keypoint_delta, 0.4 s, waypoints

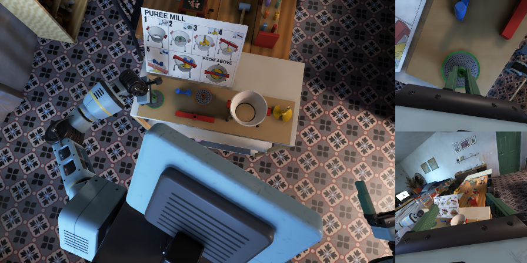R 442 576 -16, -20 7 98, 97 14 19, 110. L -205 1045 350, 23 97 2, 7 0 -100, 18. Base. Camera 1073, 0 98 18, 100 0 0

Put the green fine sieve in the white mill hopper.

R500500500 L624411480497501513503500476 B500500500
